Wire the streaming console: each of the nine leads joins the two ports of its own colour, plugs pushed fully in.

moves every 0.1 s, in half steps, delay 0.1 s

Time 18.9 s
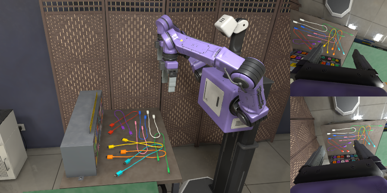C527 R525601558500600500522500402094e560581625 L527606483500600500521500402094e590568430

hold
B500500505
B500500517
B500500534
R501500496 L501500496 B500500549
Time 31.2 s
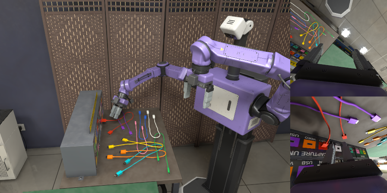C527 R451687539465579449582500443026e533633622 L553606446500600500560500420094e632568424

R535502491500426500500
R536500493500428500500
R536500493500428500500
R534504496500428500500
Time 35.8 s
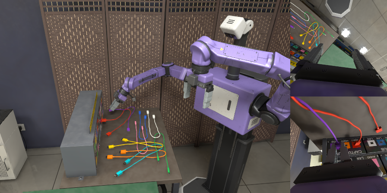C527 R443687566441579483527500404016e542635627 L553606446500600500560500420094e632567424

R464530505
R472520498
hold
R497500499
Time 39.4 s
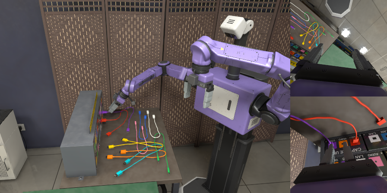C527 R444686557438578493511500401030e534632623 L553606446500600500560500420094e632567424

R558502390500504500500
R560502389
R560502389500502500500
R558502390499502498500
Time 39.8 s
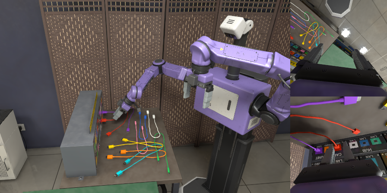C527 R454686538438578495509500400030e523627615 L553606446500600500560500420094e632567424

R557500388
R557502388500502500500e439468400
R555504388500504500500e445472390
R546510387
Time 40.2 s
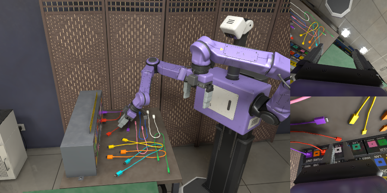C527 R464687517438579496507500400030e512620599 L553606446500600500560500420094e632567424

R535514384
R526520381500502500500
R519524381e480498368
R515522395e490508386
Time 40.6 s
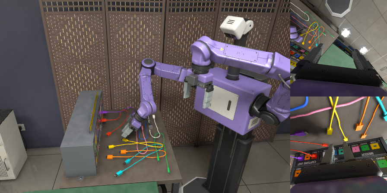C527 R471689497438579497505501400030e504615576 L553606446500600500560500420094e632567424

R511520415497502499500
R507512450
hold
hold
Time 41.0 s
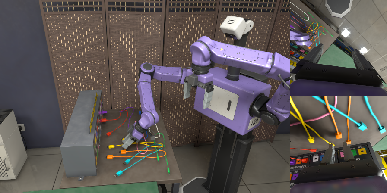C527 R473693480438579498503500400030e502617559 L553606446500600500560500420094e632567424

R499498503500498500500
hold
hold
R500520500501500491500
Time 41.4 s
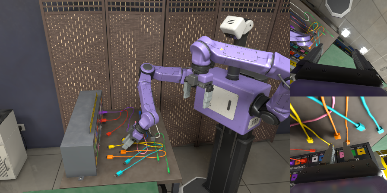C527 R473693480439579497504500400030e502617558 L553606446500600500560500420094e632567424

R498540501502498485500
R496550501502498485500
R494544500
R496530499
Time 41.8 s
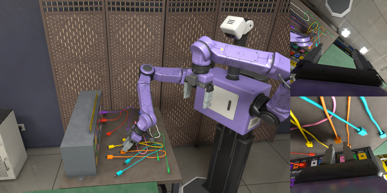C527 R473698480444583498505501400030e502619558 L553606446500600500560500420094e632567424

R497516499
R500506500
hold
hold
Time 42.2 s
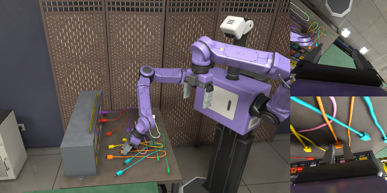C527 R472702480445583498505501400030e502620557 L553606446500600500560500420094e632567424

R500500500500500500470
hold
hold
hold
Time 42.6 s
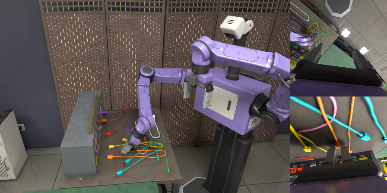C527 R472702480445583498505501400020e502620557 L553606446500600500560500420094e632567424

R503486503499500504500e499500511
R505462509498500513500
R503434524499498517500
R497416543
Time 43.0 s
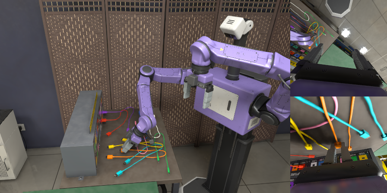C527 R473699481441581497505500400020e502620558 L553606446500600500560500420094e632567424

R484422568e506472586
R468450592500498500500
R458480607
R452496615500498500500
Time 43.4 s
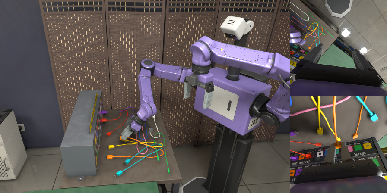C527 R470687493439579496507500400020e503615572 L553606446500600500560500420094e632568424

R452500615
R452500615502498499500
R454498613
R452500614500498500500
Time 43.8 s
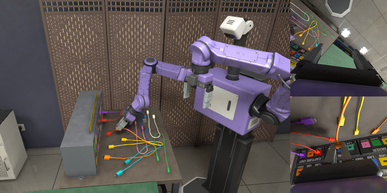C527 R461687514439579495508500400020e509618593 L553606446500600500560500420094e632568424

R452500614500498500500
R452500614501498502500
R454500613501498502500
R454500613501498502500
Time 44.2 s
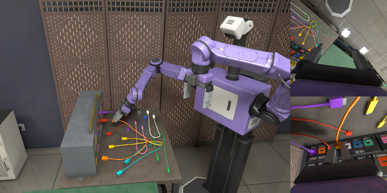C527 R453686535439579494510500401020e519624611 L553606446500600500560500420094e632568424

R454508607500498500500
R451520593500498500500
R453530565
R453532531
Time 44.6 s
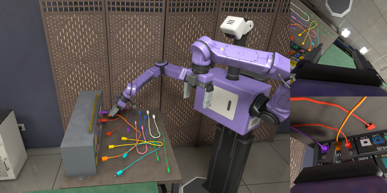C527 R444689553439579493511500401020e530631620 L553606446500600500560500420094e632568424

R463524508
hold
hold
R502500499
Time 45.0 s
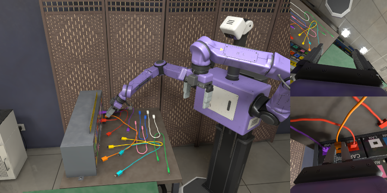C527 R438693555439579493511500401020e528630619 L552606446500600500560500420094e632568424

hold
hold
R496500499
R489500499
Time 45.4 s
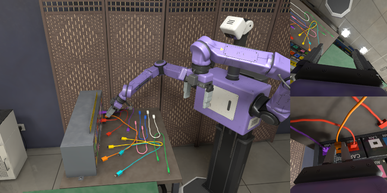C527 R439693555439579493511500401020e528630619 L553606446500600500560500420094e632568424

R485500500
R485500498
R483500499501500502500
R480502498
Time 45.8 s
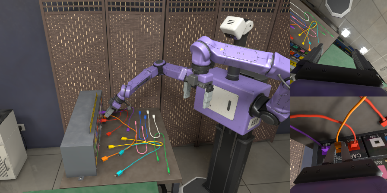C527 R436693555439579493511500401020e527629618 L553606446500600500560500420094e632568424

R479504498501500497500
R474508498500500494500
R468510497501500502500
R466514498498500513500
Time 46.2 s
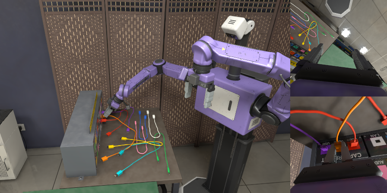C527 R435693555441580493512500401020e524628616 L554605446499600500560501420094e632568424

R468514497
R475512500499500511500
hold
hold
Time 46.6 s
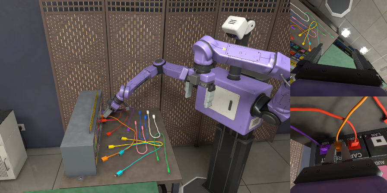C527 R434693555437577493512500401020e524628615 L554605447499600500560501420094e632568424

hold
R487504500499500498500
R496500501501500496500
R501498502501500496500
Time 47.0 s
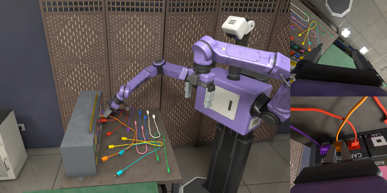C527 R434693555438578493512500401020e524628616 L554606446499600500560501420094e632568424

R504498501499500498510
hold
hold
R501500502
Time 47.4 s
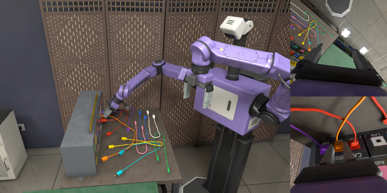C527 R434693555439579493512500401030e525628616 L553606446500600500560500420094e632568424

R503498501
R521478502
R544458493500498500494
R560458458500484500500
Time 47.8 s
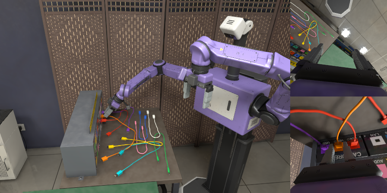C527 R436691555439579493512500401030e526629617 L552606446500600500560500420094e632568424

R566474416500470500500
R565492387502460499500
R564500375500458500500
R566502375500458500500
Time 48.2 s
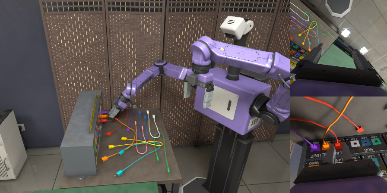C527 R447686541441579482529501404024e528630619 L553606446500600500560500420094e632568424

R568502374500458500500
R568502376500456500500
R566504375499456498500e454478447 Le499500498
R559508373499456498500
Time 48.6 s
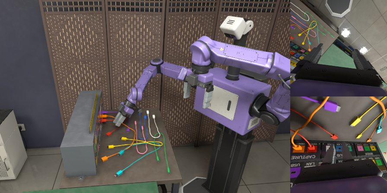C527 R459687518447579468553501415024e521625612 L553606446500600500560500420094e632568424

R551514369499458498500
R539520369498458501500
R530526369498458501500
R522524382498462501500
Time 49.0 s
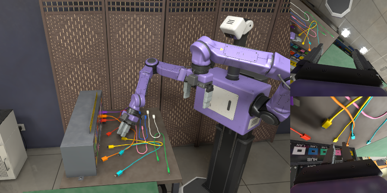C527 R467690495458579455573501432024e511621599 L553606446500600500560500420094e632568424

R516520405500468500500
R509512441
hold
R500500494497498499500
